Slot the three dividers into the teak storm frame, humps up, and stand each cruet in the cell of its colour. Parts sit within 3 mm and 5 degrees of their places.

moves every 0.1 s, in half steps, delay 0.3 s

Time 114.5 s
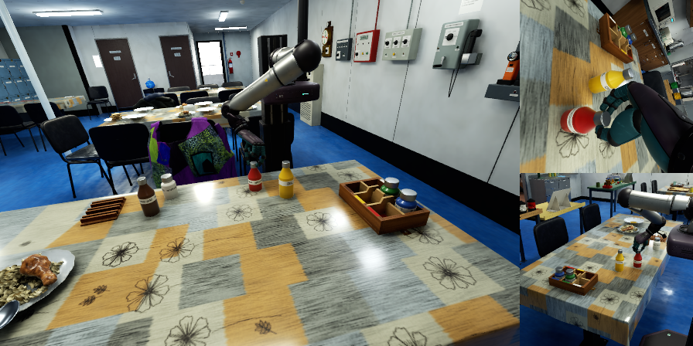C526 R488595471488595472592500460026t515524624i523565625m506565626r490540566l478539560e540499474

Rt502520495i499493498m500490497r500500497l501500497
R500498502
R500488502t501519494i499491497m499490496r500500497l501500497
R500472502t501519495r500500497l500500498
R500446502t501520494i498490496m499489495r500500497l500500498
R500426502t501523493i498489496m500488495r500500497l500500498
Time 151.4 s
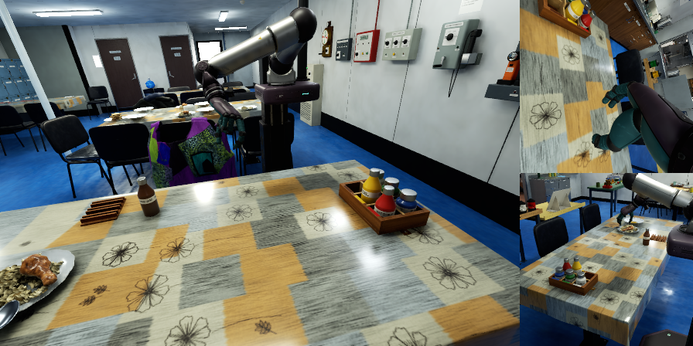C526 R462557430478594473580502440060t515509624i524584625m507584626r490540566l479539559e532477477

R354512511497534503500e403534501
R354516511496534501500e403540505
R354518511496534501500
R356520513496534501500
R356522511497534503500
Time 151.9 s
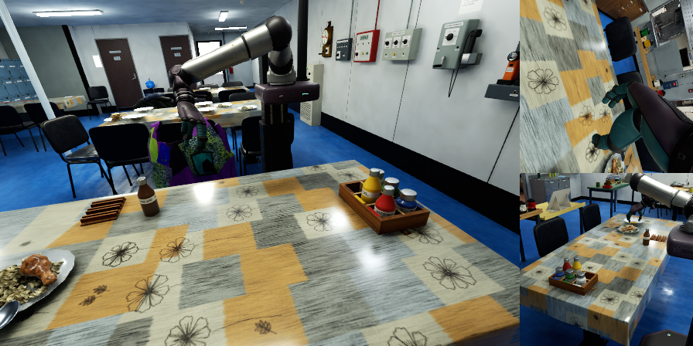C526 R432560432471593478564502423060t515509624i524584625m507584626r490540566l479539559e511483476

R358528512497534503500
R361534510497532503500
R373542511496526501500
R389548510498520502500
R419548507498512502500
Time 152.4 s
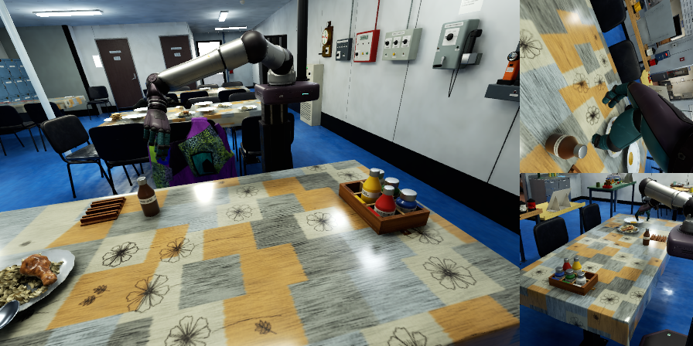C526 R406565434466593484546501411060t515509624i524584625m507584626r490540566l479539559e491492481

R450544505
R475530503
hold
hold
hold
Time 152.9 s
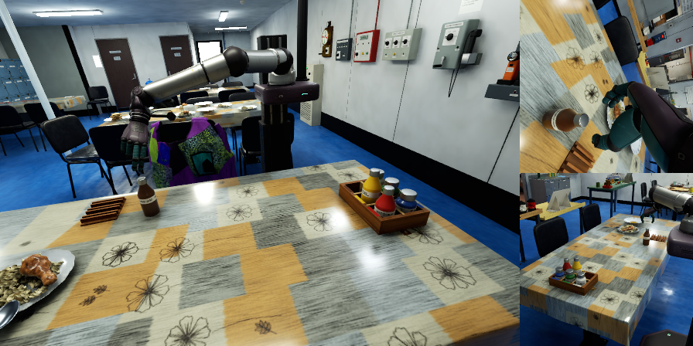C526 R390575435464592486538501408060t515509624i524584625m507584626r490540566l479539559e476501488

hold
hold
hold
R503496503
R505496503
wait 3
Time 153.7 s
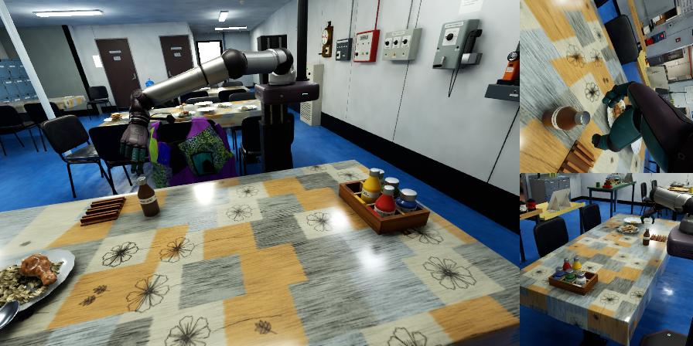C526 R389575435464592486538501408060t515509624i524584625m507584626r490540566l479539559e476502488

hold
R502514502t500506500i500495500m500495500
R502532502498502500500
R501552504t500506500i500495500m500495500
R501562504t500504500i499498500m500498499
R502560502t501510499i499495499m500495498r500500498l500500498
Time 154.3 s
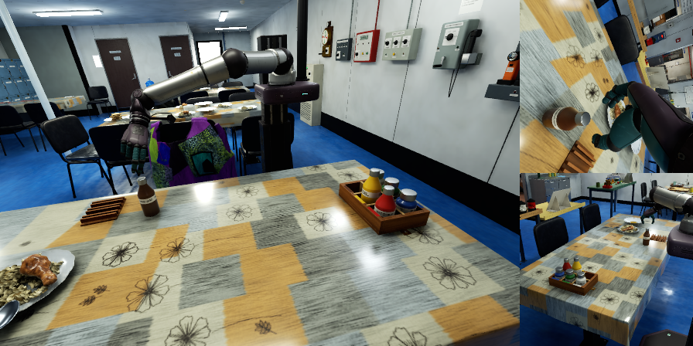C526 R390576435464592486538501408054t515512624i524581625m507581626r490540566l479539559e476503488

R502550502t500502500i500498500m500498500r499500500l500499500
R502530502t500498500i500501500m500500501r500500501l500500501
R501516504r500500501
R502504502i500501500
hold
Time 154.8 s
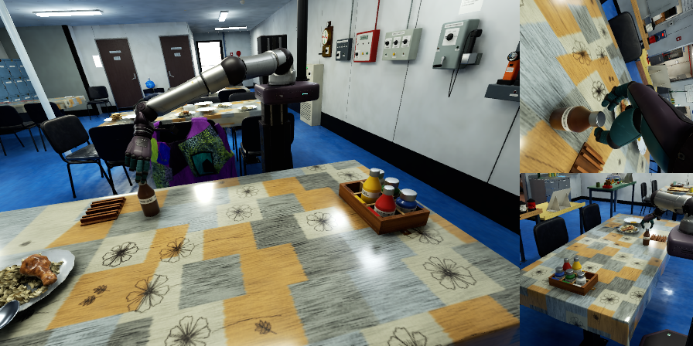C526 R390587435464592485537500407041t515520624i524576625m507576625r490540565l479539559e474509490

hold
Rt500505500i500495500m500495500
hold
Ri500495500m500495500
Rt500503500i500496500m500495500
Rt500503500i500496500m500495500
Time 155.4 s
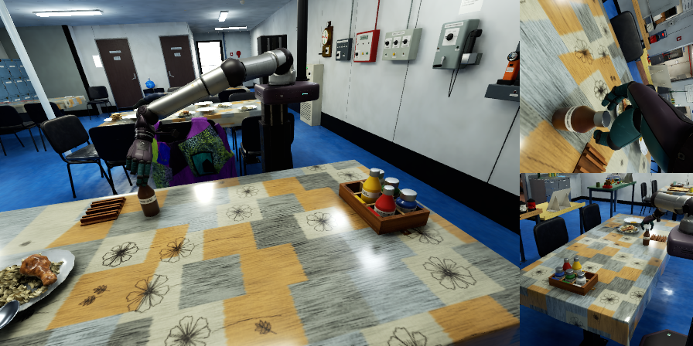C526 R390589435464592485537500407039t515519624i524574625m507573625r490540566l479539560e474509490

Rt500503500i500496500m500494500
Rt500503500i500496500m500494500
Rt500503500i500496500m500494500
Rt500504500i500496500m500494500
Rt500499500i500496500m500499499
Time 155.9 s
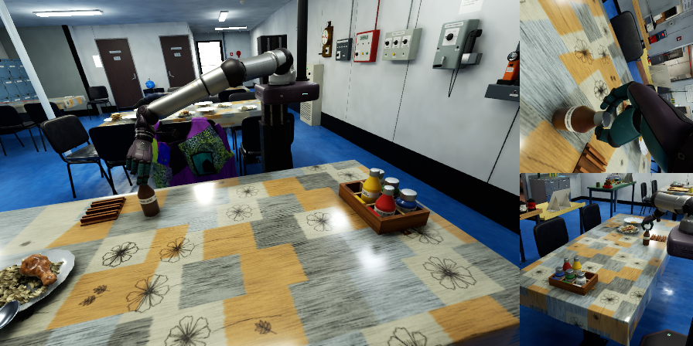C526 R390589435464592485537500407028t515523624i524568625m507565626r490540566l479539560e474509490

Ri500496500
Rt500502500i500500499m500497499
Rt501514498i499496499m499492498r500500498l500500499
Rt502524494i499492497m499488496r500500497l500500497
R502496502t502526492i498489497m499487495r500500497l501500497
R502486502t502526491i498488496m499485494r500500497
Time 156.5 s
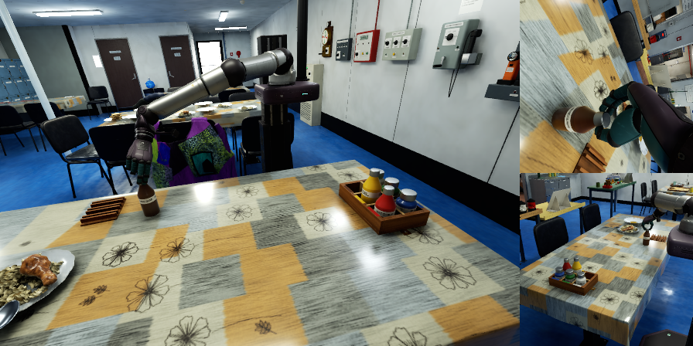C526 R390589435464592485537500407024t515524624i524564625m507563626r490540566l479539560e474509490

R502472502i498488496r500500497l501501498
R502444502t502527491i498487496m499484493r500500497l501500498
R502422502t502528490i498486495r500500497l500500498e515462489
R503432503r500500497l500500498
R504456501t501528490l500500498
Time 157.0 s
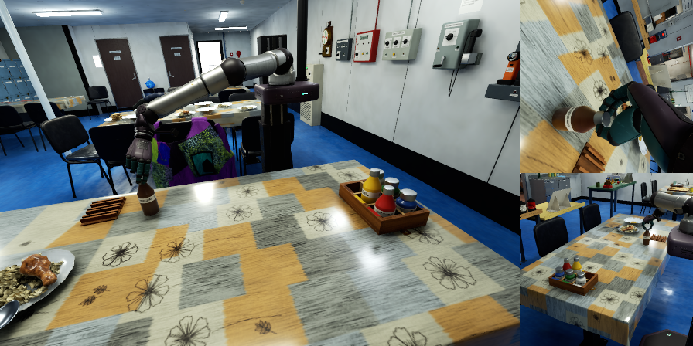C526 R390586435464592485537500407021t516526624i523563625m505562626r490540561l479540555e475507489

hold
Rr500501498l500501498
hold
R502494502
Rr499502499l500501499
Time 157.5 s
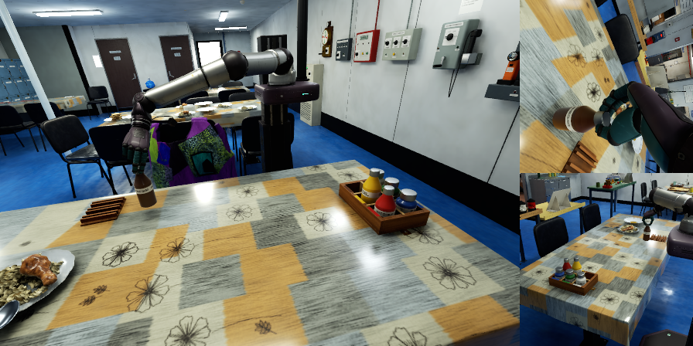C526 R390578435464592485537500407021t516526624i523563625m505562626r490540557l479540552e476503488

hold
R510494502500498500500
R526492504500496500500
R556488504500488500500t500528490r500501500
R589482505500476500500
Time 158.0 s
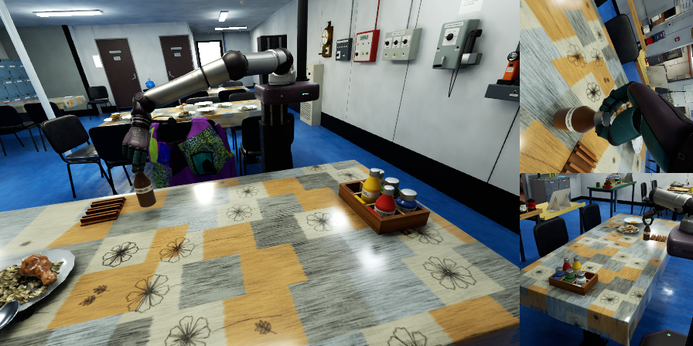C526 R390577435464592485538500407021t516526624i523563625m505562626r490542556l478542551e476503488

R617478507500466500500
R636474507500462500500
R645476510500460500500e596458462
R650476508502460500500e600466465
R652476509502460498500
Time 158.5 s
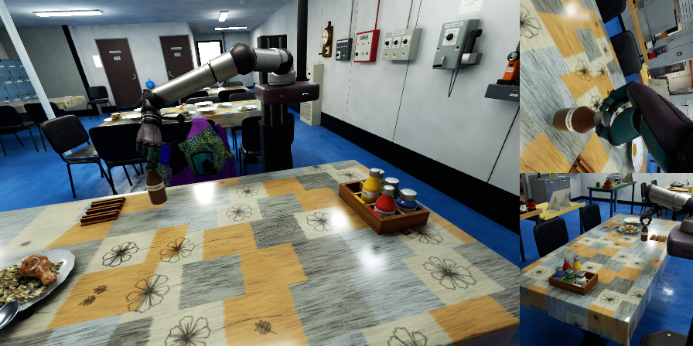C526 R407575436467592480552500414021t515526624i523563625m505562626r490543556l478542551e488496481

R652476509502460498500
R652474509500460498500
R652476509500460498500
R652476509500462498500t499528490m501484492
R650476508502462498500e603470498
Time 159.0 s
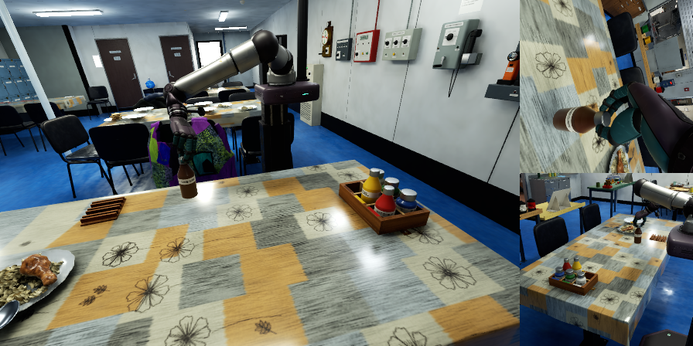C526 R439570437474592471575500433021t515526624i523563625m505562626r490543556l478542551e508489476

R650478508502462500500e606474503
R650478508502462500500e607476507
R650480508502462500500e608476514
R650480508500462498500
R650480507500462498500t503528490i498488496
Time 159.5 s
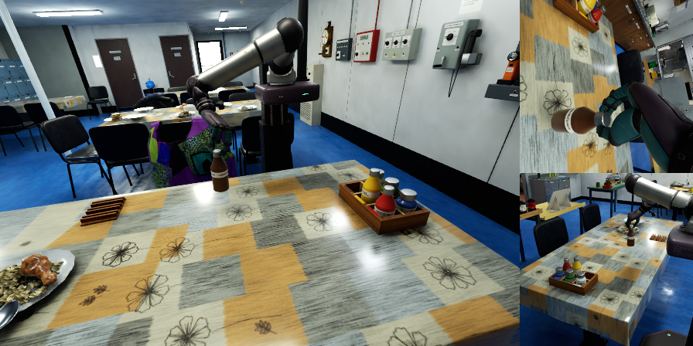C526 R470566438482592466589501455021t513526624i523562625m507563626r490543556l478542551e529482476

R650480508500462498500
R650480507500462498500
R648482508502462500500e598480540
R648484506502462500500e595484543
R648486508502464500500e596484550
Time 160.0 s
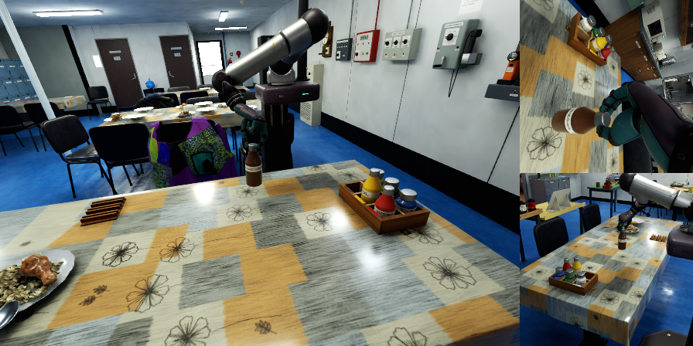C526 R497563438491592463597500477021t513526624i523563625m507563626r490543556l478542551e550476481

R648486506500464498500e587482552
R648486506500464498500e582482555
R648488506500464498500e576486556
R648490508500464500500t504528490
R648494508500464500500
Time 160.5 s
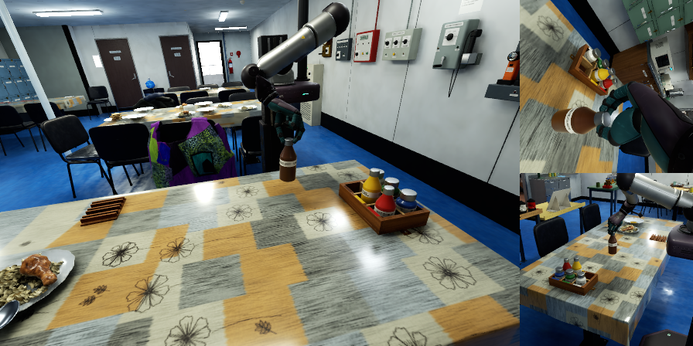C526 R530560439501593463600500505021t513526624i523563625m507563626r490543556l478542551e568472491

R648494506500462500500
R648498506500462498500e556502551
R646504506500464498500
R640512506500468498500
R630520506500472498500
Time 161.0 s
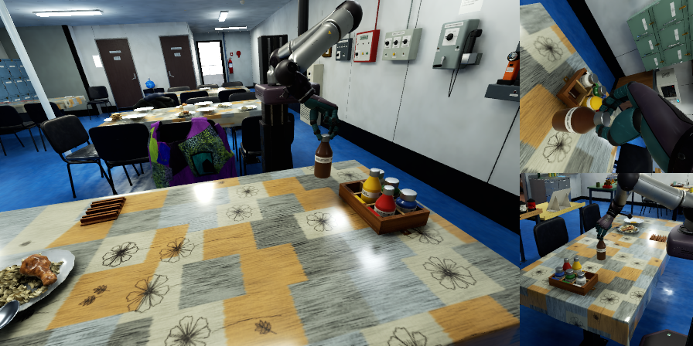C526 R557560440510593464596500527021t515526624i523563625m507562626r490543556l478542551e582470502

R605528505500480498500
R573534504
R540530503
R518518504
R505506503
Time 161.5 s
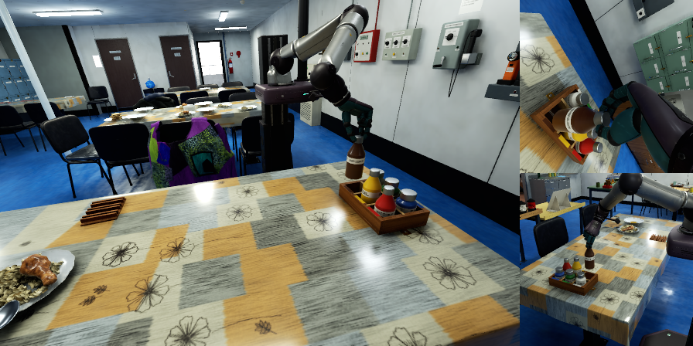C526 R582565441516593467590500544021t515526624i523563625m507562626r490543556l478542551e589473509

R500500502
hold
hold
hold
hold
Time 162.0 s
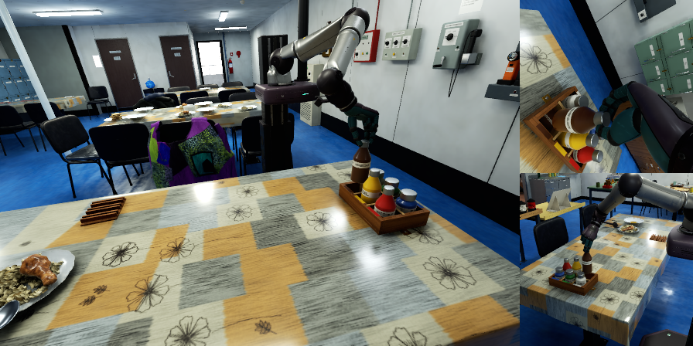C526 R585567441517593467590499544021t515526624i523563625m507562626r490543556l478542551e590475509

hold
R493496503
hold
hold
R496496501
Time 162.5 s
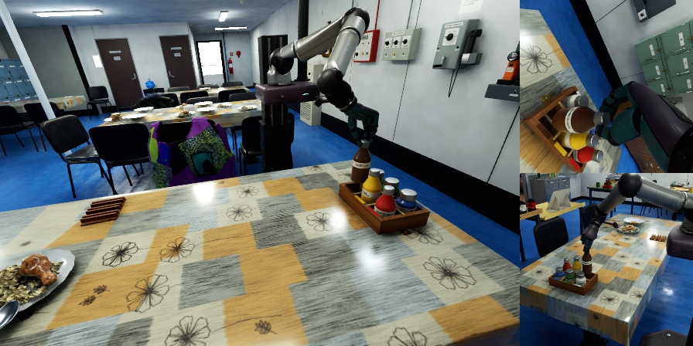C526 R585567441517593467590499544021t515526624i523563625m507562626r490543556l478542551e590475509

hold
hold
R499514504
R499534504e508530493
R499556504e507542487
R499570504
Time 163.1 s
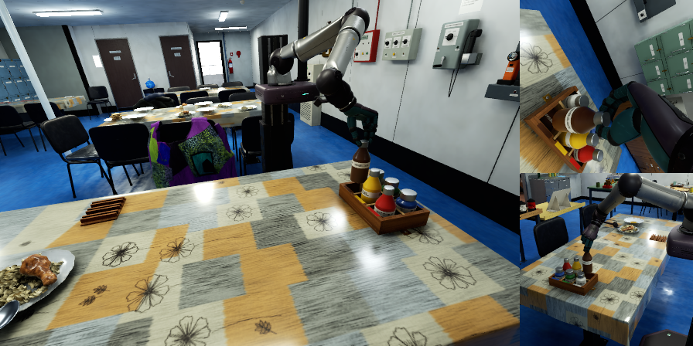C526 R584568441517593467590499544021t515526624i523563625m507562626r490543556l478542551e590475508

R500572502
R498566502
R498552502t504529489
R497538503
hold
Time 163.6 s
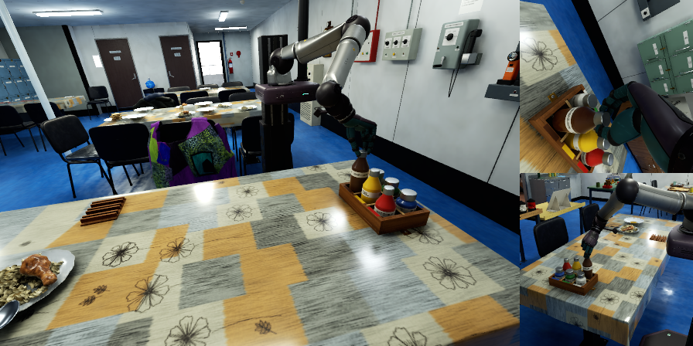C526 R585579441517593467590499544021t515526624i523563625m507562626r490543556l478542551e590484505

R497508503
Rt501528490
hold
hold
R498494502
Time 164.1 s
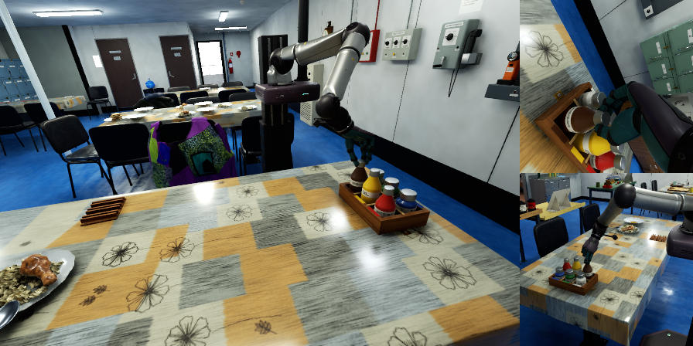C526 R585586441517593467590499544021t516526624i523563625m507562626r490543556l478542551e590487504

R498492502
R496490499
R494492499
R494498499
R496502499
R498504502
hold
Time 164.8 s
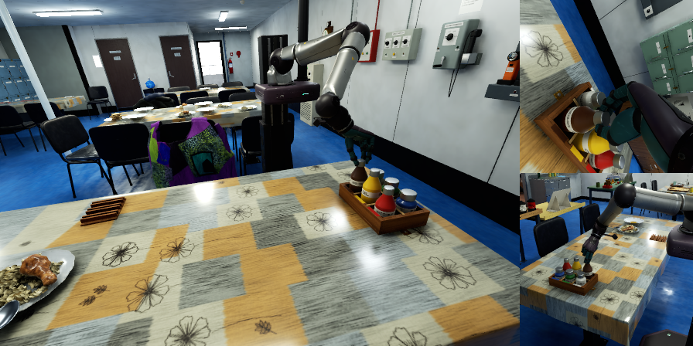C526 R584585441517593467590499544021t516526624i523563625m507562626r490543556l478542551e590486504

hold
Rt500522493i499490497m499487495
R498498502t500507498i500497499m500496498
R498496502t500499500i500501500m500501500
R498492502t500497500i499503500m500503500
R498484502t500496500i499505500m500505500
R498470502t500485500i500517500m500515499r500498503l500498504
R497446503t499476499i500527500m499527498r500497504l500499503
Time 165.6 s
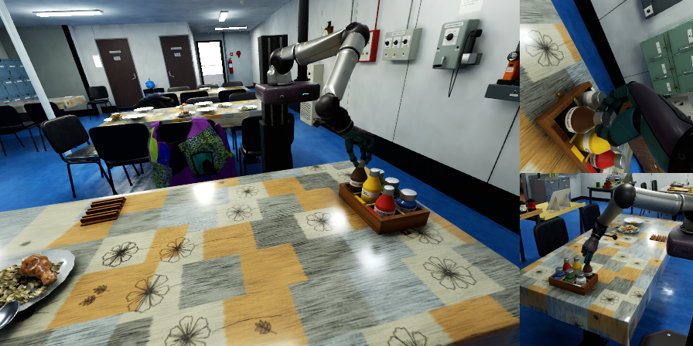C526 R584586441517593467590499544025t516524624i524564625m507564626r490543556l478542551e590487503

R494422507t499480500i500523500m499523500r500498506l501498506e505454524
R489400522m500515500e508438537
R478390542500500502500l500500503
R467396566r500500502l500500502
R457408585r500500502
